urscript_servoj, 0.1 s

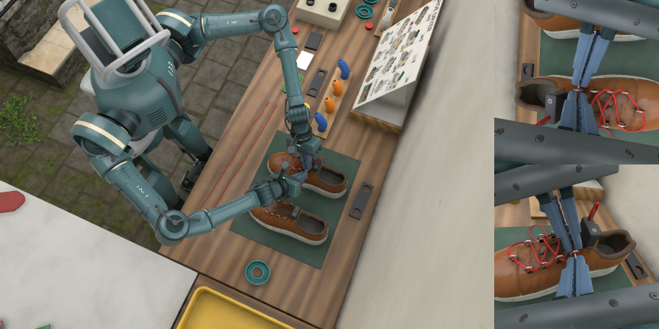R joints 77 24 -100 79 -73 16 -58, 582 48 102, 36 77 -53, 90 -14 41, 2. L joints 104 26 -124 87 -86 37 -41, 582 84 114, 37 -30 -88, -90 14 -42, 4. Torso joints 401. Base. Camera 676 -530 1392, -20 38 -90, 90 43 -2
servoj([1.3514, 0.4249, -1.7511, 1.3708, -1.2825, 0.2870, -1.0083]) # right
rq_move(250) # right
servoj([1.8085, 0.4584, -2.1670, 1.5214, -1.5082, 0.6385, -0.7072]) # left
rq_move(247) # left
set_torso([0.401])
set_base([0.000, 0.000, 0.0000])

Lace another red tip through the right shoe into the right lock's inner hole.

rq_move(255) # right
servoj([1.8094, 0.4584, -2.1679, 1.5234, -1.5093, 0.6382, -0.7051]) # left
rq_move(254) # left
set_base([0.000, 0.000, 0.0001])
